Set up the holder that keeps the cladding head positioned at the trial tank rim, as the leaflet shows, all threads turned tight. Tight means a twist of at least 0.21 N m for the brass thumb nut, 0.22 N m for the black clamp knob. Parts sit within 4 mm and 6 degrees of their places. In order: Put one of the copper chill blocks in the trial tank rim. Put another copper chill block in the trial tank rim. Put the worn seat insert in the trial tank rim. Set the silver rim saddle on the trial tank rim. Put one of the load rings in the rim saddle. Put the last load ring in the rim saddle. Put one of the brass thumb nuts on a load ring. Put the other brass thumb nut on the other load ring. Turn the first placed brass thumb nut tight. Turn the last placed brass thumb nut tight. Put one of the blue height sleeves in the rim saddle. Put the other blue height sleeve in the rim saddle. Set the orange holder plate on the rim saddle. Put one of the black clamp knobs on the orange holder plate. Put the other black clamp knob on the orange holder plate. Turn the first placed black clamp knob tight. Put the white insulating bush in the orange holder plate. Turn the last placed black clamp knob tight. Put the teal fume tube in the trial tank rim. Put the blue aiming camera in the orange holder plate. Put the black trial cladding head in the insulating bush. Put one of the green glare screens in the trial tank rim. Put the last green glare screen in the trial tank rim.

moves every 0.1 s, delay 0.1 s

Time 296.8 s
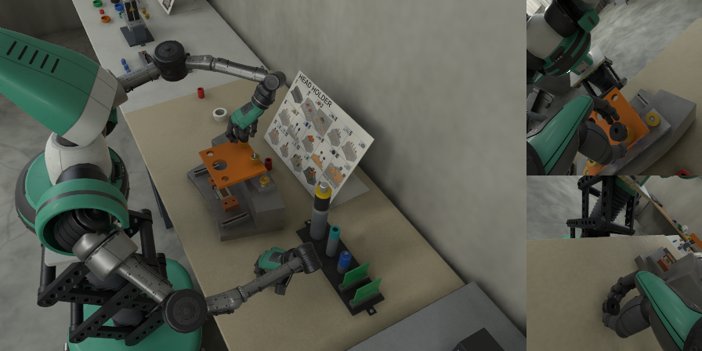C548 R506786411500600501417499556025t517527624i524566625m506567625r490543556l478542551e456733361 L486737509502600500589498546041t515481624i523426625m506425625r490459565l478461559e430687544

L499499501499438500500e461499541
L499499500498438499500
Rt501533487 L499499500498442499500e455494535
L499499500498459499500
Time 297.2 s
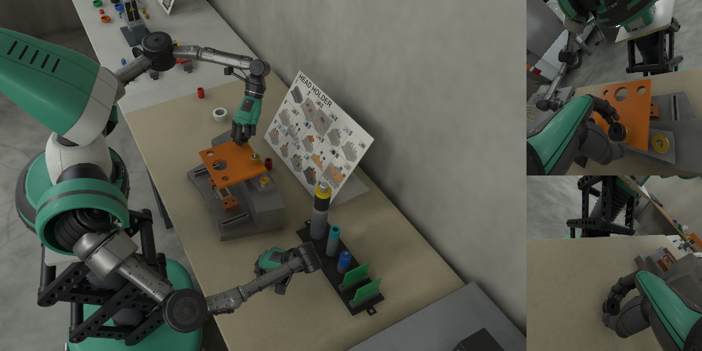C548 R506786411500600501417499556025t517527624i524566625m506567625r490543556l478542551e456733361 L486737510502600502525498597041t515481624i523426625m506425625r490460566l478461559e414687560

L499498500499479499500t500497500i500503500m500502500
L500500499499492500500t500492500i500508500m500508500
Lt500494500i500506500m500506500
L500500500t501490498i500504499m500504499r500500499
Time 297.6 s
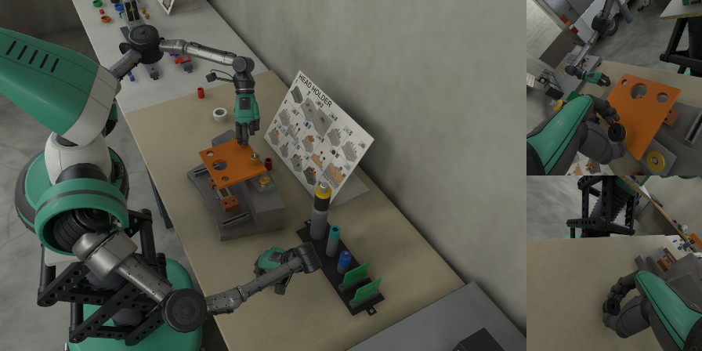C548 R505786411500600501417499556025t516527624i524566625m506567625r490543556l478542551e456733361 L486737510501600501496499600032t515477625i524431625m506430625r490460566l478461559e410686563

Lt502479494i499507498m500507497r500500497l501500498
Lt503468488i498514495m499513494
L500499499t503468487i498515495m499514494r500500497l501499497
Lt503467487i498517495m499516494r500500497
